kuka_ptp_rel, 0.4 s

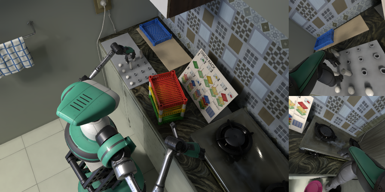R joints 122 105 -77 132 -101 100 -130, 341 -428 1143, 1 1 -100, 86 -51 0, 96, tips 15 -12 123, 21 106 124, 4 106 125, -13 107 122, -28 104 102. L joints 31 39 5 106 31 -94 16, 534 403 976, 1 0 -100, -97 -24 -1, 32, tips 15 -24 124, 23 -70 125, 7 -70 125, -10 -40 66, -22 -39 59. Torso joints 253. Base. Camera -124 -688 2438, 32 44 -84, 80 -60 -1

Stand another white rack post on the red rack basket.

L: PTP_REL {A1 -1.95, A2 -0.56, A3 0.00, A4 -0.22, A5 -0.73, A6 2.08, A7 0.00}
L: GRIP(29.4)
L: SET_thumb({thumb_x -0.4, thumb_y -1.5, thumb_z 0.3})
L: SET_index({index_x 0.1, index_y 1.3, index_z -0.4})
L: SET_middle({middle_x 0.0, middle_y 1.6, middle_z -0.2})
